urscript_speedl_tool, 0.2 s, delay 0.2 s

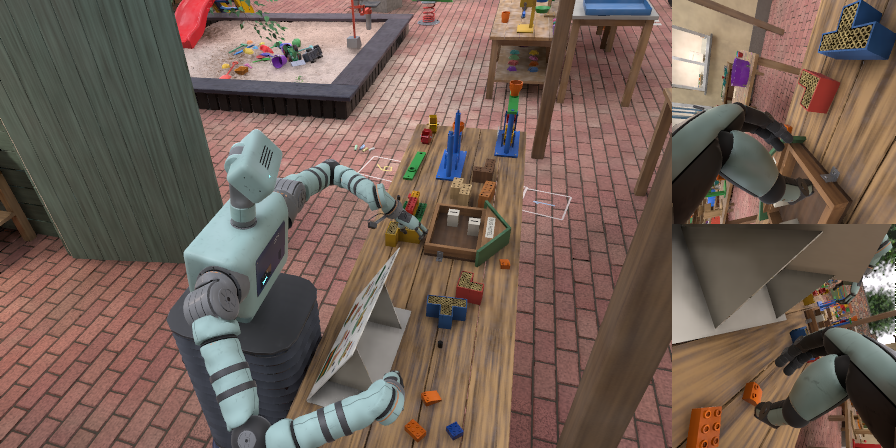R 79 1075 719, 34 93 11, 1 -12 99, 42, tips 13 12 104, 20 67 105, 5 67 105. L 184 1014 1293, 21 90 38, -88 1 47, 43, tips 12 -12 104, 20 -67 105, 6 -67 105. Base. Camera 1946, -4 59 80, 100 7 0

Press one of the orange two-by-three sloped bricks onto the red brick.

speedl(in_tool([-0.088, 0.092, 0.161, -0.04, -0.12, -0.64]), a=5) # right
rq_move(122) # right
set_thumb([0.000, 0.000, 0.000]) # right
set_index([0.000, 0.000, 0.000]) # right
set_middle([0.000, 0.000, 0.000]) # right
speedl(in_tool([-0.001, 0.001, 0.001, 0.00, 0.00, 0.00]), a=5) # left
rq_move(118) # left
set_thumb([0.000, 0.000, 0.000]) # left
set_index([0.000, 0.000, 0.000]) # left
set_middle([0.000, 0.000, 0.000]) # left
set_base([0.000, 0.000, 0.00])
